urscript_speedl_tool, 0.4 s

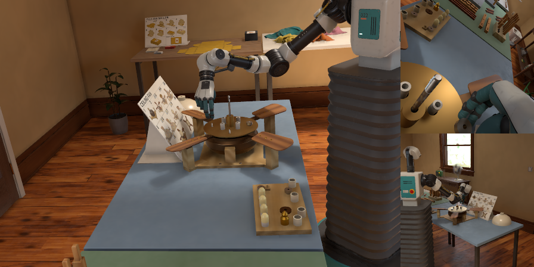R -10 592 1642, 2 100 0, -21 0 -98, 18, tips 14 30 124, 24 64 125, 6 62 125, -10 43 56, -22 42 50. Base. Camera 1524, -4 38 92, 100 9 0

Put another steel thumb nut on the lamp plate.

speedl(in_tool([-0.002, -0.004, 0.049, 0.00, 0.01, 0.00]), a=5)
rq_move(247)
set_thumb([0.000, 0.000, 0.000])
set_index([0.000, 0.000, 0.000])
set_middle([0.000, 0.000, 0.000])
set_ring([0.000, 0.000, 0.000])
set_little([0.000, 0.000, 0.000])
set_base([0.000, 0.000, 0.000])
